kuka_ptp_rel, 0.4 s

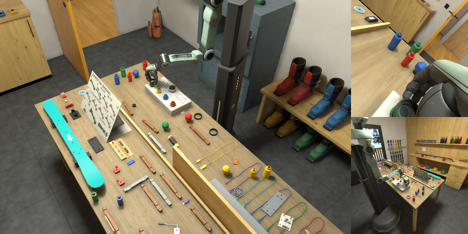R joints -63 -3 107 -35 -92 69, 364 315 934, 0 0 -100, 98 -19 0, 50, tips 20 19 149, 31 85 150, 8 90 149, -14 52 68. Torso joints 812. Base. Camera -771 1651 2298, 40 -58 -71, -82 -57 0

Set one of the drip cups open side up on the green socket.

PTP_REL {A1 0.89, A2 1.01, A3 -1.03, A4 0.20, A5 0.49, A6 -0.72}
GRIP(35.0)
